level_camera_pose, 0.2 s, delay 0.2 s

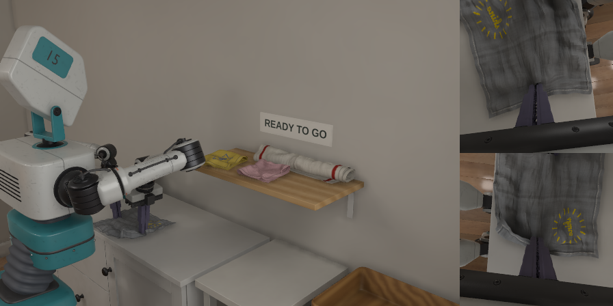R -327 771 1613, -11 99 11, 73 0 68, 2. L -456 784 1761, 11 99 -11, -73 0 -68, 3. Base. Camera 839, 0 29 96, 100 1 0
R418693653489599511573500568002 L386696690511599489427500432003 B500500500

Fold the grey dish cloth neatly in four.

R420694651489599511573500568005 L386697690510599489427500432006
